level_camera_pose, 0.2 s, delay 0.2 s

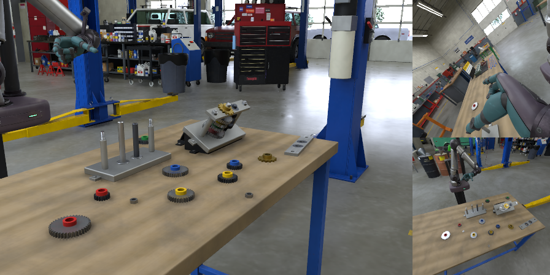R -391 68 1219, 55 20 -81, -82 -5 -57, 72, tips 15 -12 123, 16 105 124, 6 44 75, -10 40 66, -21 39 59. Base. Camera 1256, 0 27 96, 100 0 0
R402517555555520419418495443072t500500500i500500500m500500500r500500500l500500500 B500500500

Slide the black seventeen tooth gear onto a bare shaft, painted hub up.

R409519542552517416416491446047t500517499i499481495r500500499
